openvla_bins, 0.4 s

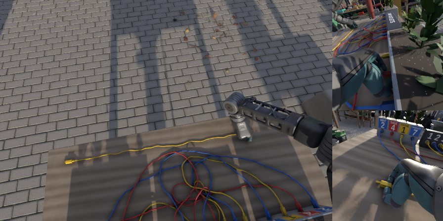R 402 114 818, 39 29 87, 18 91 -38, 3, tips 18 33 106, 19 58 107, 7 43 69, -10 40 61. L -162 522 609, 14 68 72, -91 38 -17, 14, tips 17 -26 106, 18 -68 107, 6 -44 72, -10 -40 66. Base. Camera 793, 0 -40 -92

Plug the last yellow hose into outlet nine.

121 128 88 131 131 140 0 127 127 128 128 128 128 128 128 124 128 129 126 121 106 111 128 130 133 38 128 128 128 128 128 128 128 128 129 128 128 128 128 128 128
